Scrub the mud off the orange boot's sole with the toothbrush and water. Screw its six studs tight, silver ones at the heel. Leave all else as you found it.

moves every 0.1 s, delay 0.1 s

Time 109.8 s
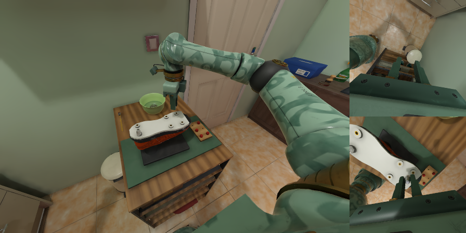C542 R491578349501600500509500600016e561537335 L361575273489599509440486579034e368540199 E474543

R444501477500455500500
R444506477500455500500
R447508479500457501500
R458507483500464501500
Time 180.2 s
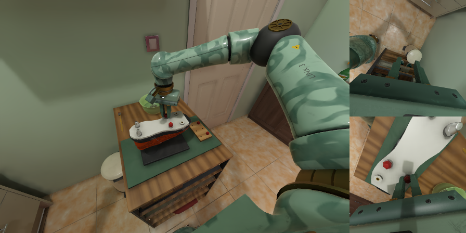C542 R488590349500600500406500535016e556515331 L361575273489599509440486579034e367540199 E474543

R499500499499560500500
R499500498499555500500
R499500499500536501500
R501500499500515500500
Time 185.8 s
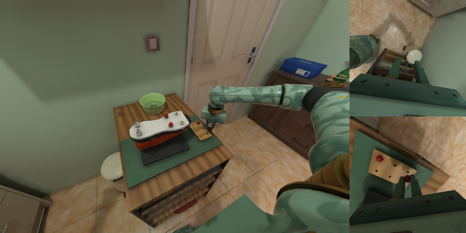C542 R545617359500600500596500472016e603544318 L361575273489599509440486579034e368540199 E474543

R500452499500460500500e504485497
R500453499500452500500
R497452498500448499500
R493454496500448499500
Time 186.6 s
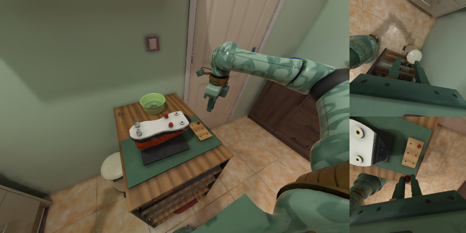C542 R536583354500600501547500588016e601536319 L361575273489599509440486579034e368540199 E474543

R457489480500448500500e471494518
R458495480500448500500e471500517
R462500482500451500500e470508516
R465505483500453500500e467529516
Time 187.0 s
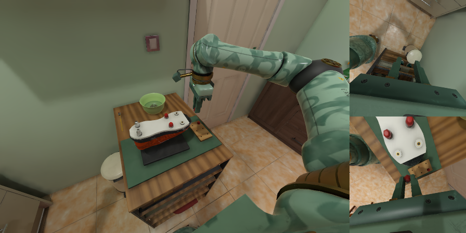C542 R518578346500600501472500596016e590533326 L361575273489599509440486579034e368540199 E474543

R472506487500461500500e467545513
R479508490500469500500e470547508
R488505494500481500500e481530503
R495502497
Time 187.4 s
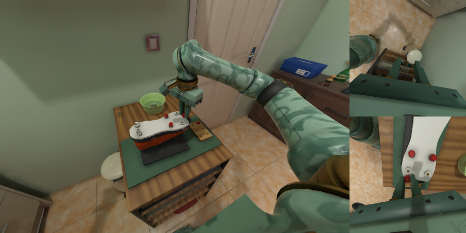C542 R507581340500600500425500566016e575551332 L361575273489599509440486579034e368540199 E474543

hold
hold
hold
R500507500
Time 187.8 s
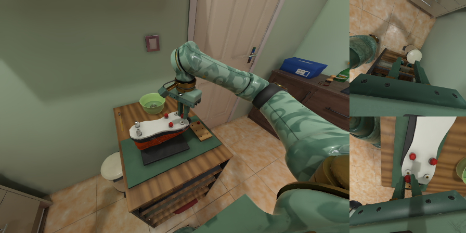C542 R506582340500600500424500565016e574552332 L361575273489599509440486579034e368540199 E474543

R499514500
R499514499
R500510499
R500507500
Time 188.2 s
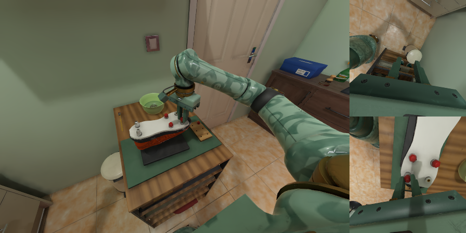C542 R506586340500600500425500566016e574555331 L361575273489599509440486579034e368540199 E474543

R500506500
R500504500
R500501499500504500500
R500501499500524500500
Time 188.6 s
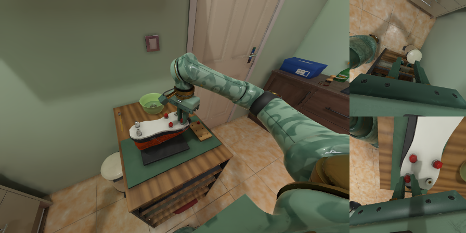C542 R506588340500600500426500567016e573558331 L361575273489599509440486579034e368540199 E474543

R500501499500547500500e504490501
R500501499500559500500
R500501500500561500500
R500501500500559500500
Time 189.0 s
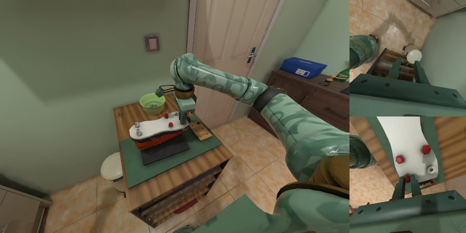C542 R506589341500600500484500599016e575554331 L361575273489599509440486579034e367540199 E474543

R500501500500561501500
R500501500500561501500
R500501500500560500500
R500501500499560500500
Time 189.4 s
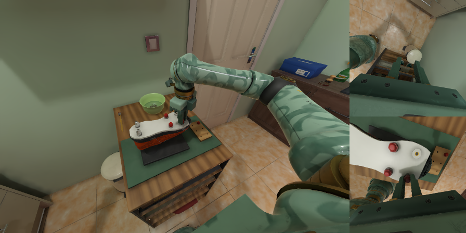C542 R506589341500600500575500567016e577545332 L361575273489599509440486579034e367540199 E474543

R500501500499561500500
R500501500500559500500
R500501500500560500500
R500500500500560500500
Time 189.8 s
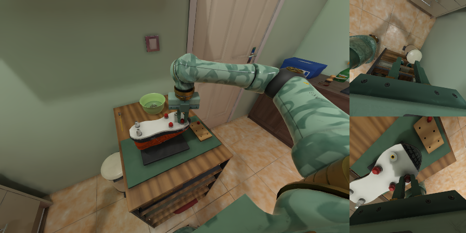C542 R506589341500600500600500494016e578540332 L361575273489599509440486579034e367540199 E474543

R500500500500560500500
R500500500499560501500
R500500500500560501500
R500500500500560500500
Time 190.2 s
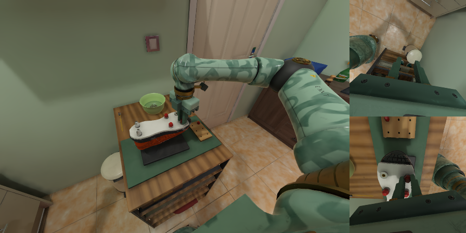C542 R506589341500600500548500412016e578533331 L361575273489599509440486579034e368540199 E474543

R500500499499560500500
R500500499500560500500
R500500499500559500500
R500500499499560501500
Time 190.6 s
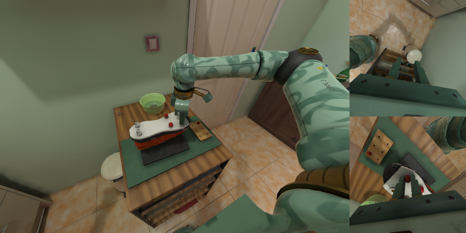C542 R506589340500600501462501408016e578527330 L361575273489599509440486579034e368540199 E474543

R500499499499560501500
R500498499499559500500
R499498499499560500500
R499497499500560501500
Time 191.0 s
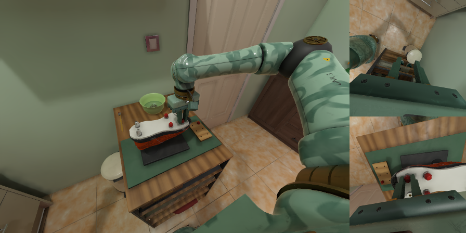C542 R506589340500600500404500473016e577521329 L361575273489599509440486579034e367540199 E474543

R499497499500559501500
R499496499499561500500
R499495499500557500500
R499495499500536500500
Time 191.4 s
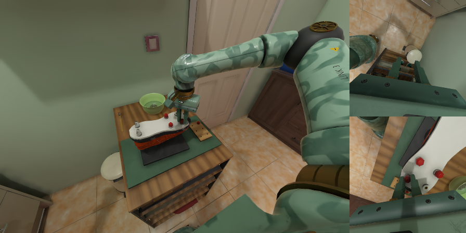C542 R506589340501600500417500556016e575514328 L361575273489599509440486579034e367540199 E474543

hold
R499495499500502501500
hold
hold
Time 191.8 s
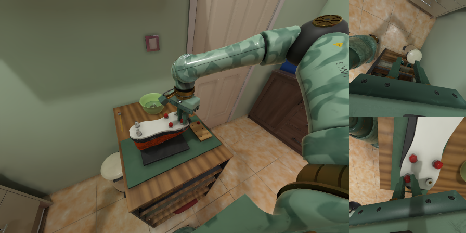C542 R506589340500600500425500566016e575513327 L361575273489599509440486579034e367540199 E474543

R499497499500499500510
R499498499
hold
R501501500500496500500
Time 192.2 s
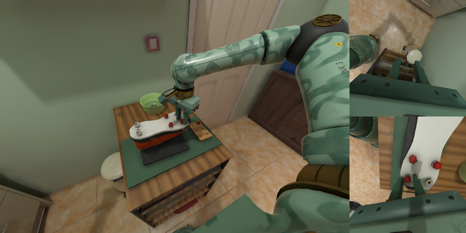C542 R506588341500600500424500565026e575513328 L361575273489599509440486579034e368540199 E474543

R501501500500475500500
R501500499500453500500
R500500499500442500500
R501500500500441500500
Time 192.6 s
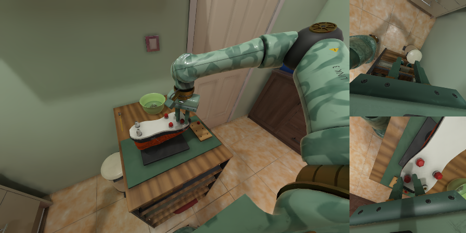C542 R506588340500600500401500513026e576518329 L361575273489599509440486579034e368540199 E474543

R501500500501440500500
R500500500501440500500
R500500500500440500500
R501500500500439500500
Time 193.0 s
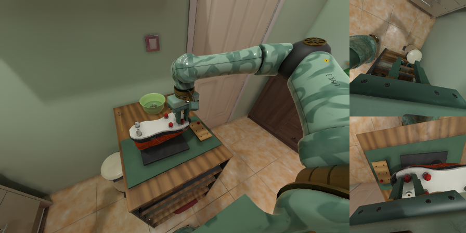C542 R506589341500600500428500431026e577525330 L361575273489599509440486579034e368540199 E474543

R501500499500440500500
R500500499501441500500
R500499500501440500500
R501499500500440500500
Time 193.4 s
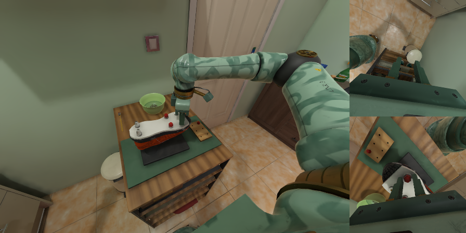C542 R506589340500600500510500400026e578531331 L361575273489599509440486579034e368540199 E474543

R501500500500440500500
R500500499501441500500
R500500499501440500500
R500500500501439500500
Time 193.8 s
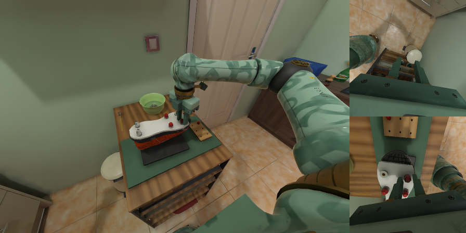C542 R506589340500600500577500436026e578536331 L361575273489599509440486579034e368540199 E474543

R500500500501439500500
R500500500501441500500
R500500499500440500500
R501500499500440500500
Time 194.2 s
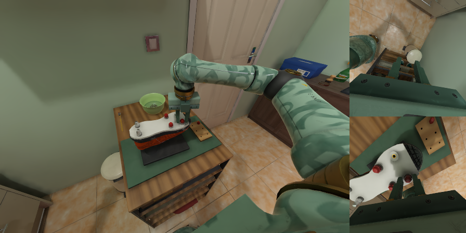C542 R506589340500600500595500531026e578543332 L361575273489599509440486579034e368540199 E474543

R501500500501440500500
R501499500501439500500
R500499500500439500500
R500500499500440500500
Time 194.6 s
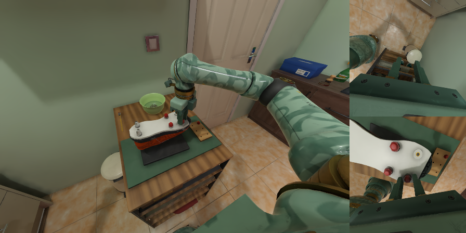C542 R506589341500600500535500594026e577549332 L361575273489599509440486579034e368540199 E474543

R500500499501440500500
R500500500501439500500
R500500500500440499500e493519499
R500500500500445499500
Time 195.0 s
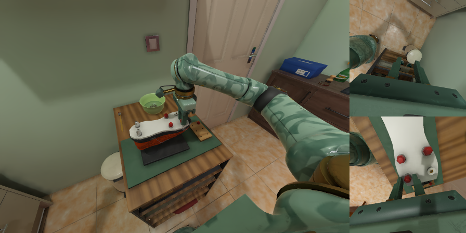C542 R506589340500600500448500586026e574556331 L361575273489599509440486579034e368540199 E474543

R500500499500465500500
R501500499500488500474
R501500499
hold
